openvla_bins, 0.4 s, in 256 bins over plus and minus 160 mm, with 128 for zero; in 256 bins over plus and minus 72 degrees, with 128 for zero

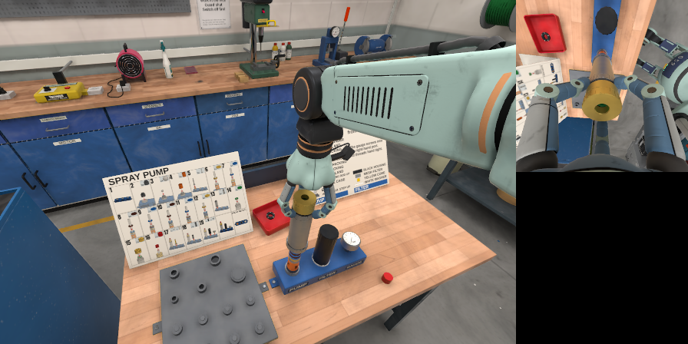R 98 76 499, 0 78 63, -5 63 -77, 40, tips 0 -28 146, 24 14 146, -24 14 146. Base. Camera 669, 0 -78 -62

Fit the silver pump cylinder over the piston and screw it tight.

128 137 135 128 128 128 45 128 128 128 128 128 128 128 128 128 128 128 128
